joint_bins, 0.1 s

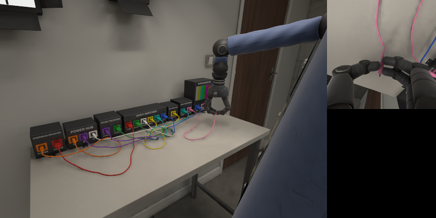R joints 120 66 -128 109 -79 2 106, 674 -550 66, 5 -9 -99, 92 40 1, 3, tips 0 -14 158, 15 11 158, -15 12 160. Torso joints 661. Base. Camera 82 250 423, 77 -55 -33, -58 -81 0

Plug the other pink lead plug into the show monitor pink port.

132 128 123 122 133 132 98 0 128 128 128 128 128 128 128 128 128 127 128 128 128
